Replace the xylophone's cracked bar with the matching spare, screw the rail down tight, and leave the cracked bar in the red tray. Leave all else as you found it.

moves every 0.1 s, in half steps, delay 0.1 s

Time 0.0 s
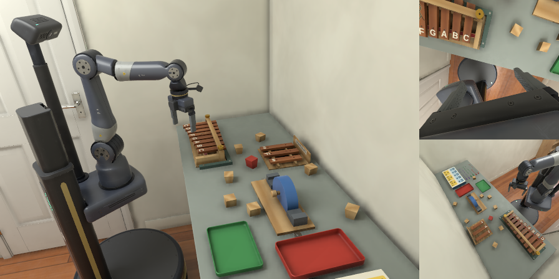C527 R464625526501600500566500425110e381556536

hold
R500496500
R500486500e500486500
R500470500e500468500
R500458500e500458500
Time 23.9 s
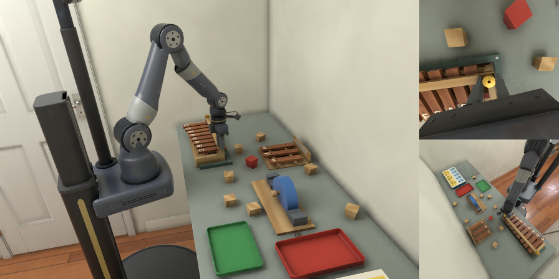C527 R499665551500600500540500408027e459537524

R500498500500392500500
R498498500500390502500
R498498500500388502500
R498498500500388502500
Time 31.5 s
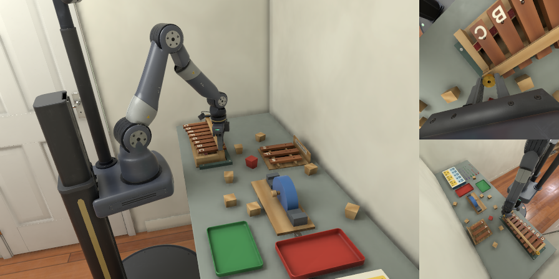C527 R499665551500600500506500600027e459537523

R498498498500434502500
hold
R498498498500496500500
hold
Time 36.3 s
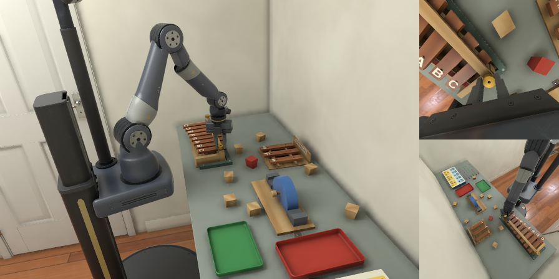C527 R499665551500600500599500485027e459537524

R498498498500400500500
R500498498500400500500
R500498498500400502500
R500498498500400500500
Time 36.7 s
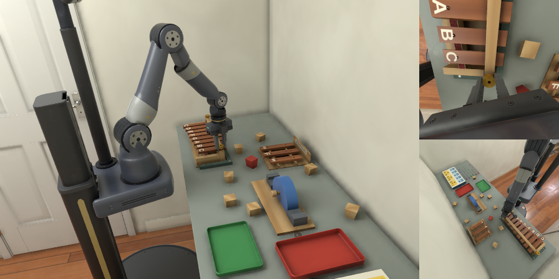C527 R499665551500600500582500557027e459537523

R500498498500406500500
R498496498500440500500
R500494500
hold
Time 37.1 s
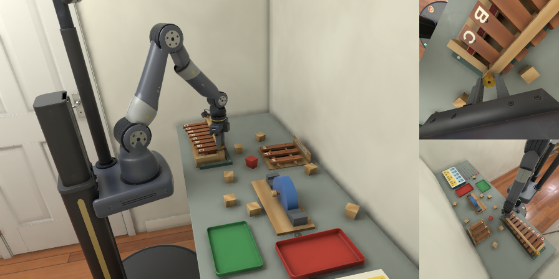C527 R499665551500600500540500592027e459537523

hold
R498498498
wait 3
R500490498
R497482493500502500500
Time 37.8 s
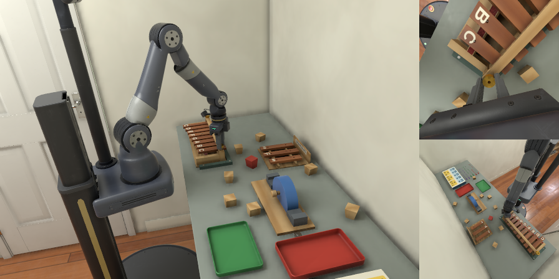C527 R499664551500600500540500591027e459537523

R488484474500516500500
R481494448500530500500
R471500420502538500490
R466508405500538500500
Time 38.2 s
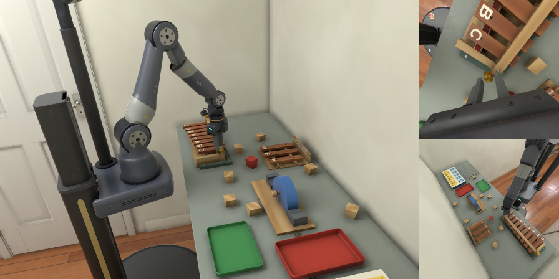C527 R496662543500600500554500584027e456534519

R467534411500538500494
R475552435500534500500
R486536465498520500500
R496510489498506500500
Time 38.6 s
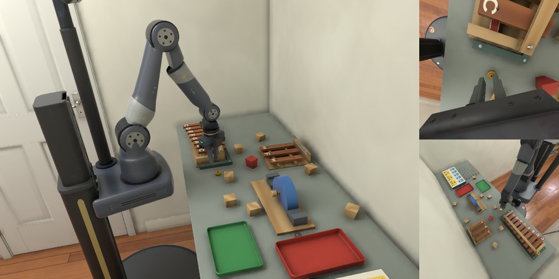C527 R490669527500600501574500567019e458533513

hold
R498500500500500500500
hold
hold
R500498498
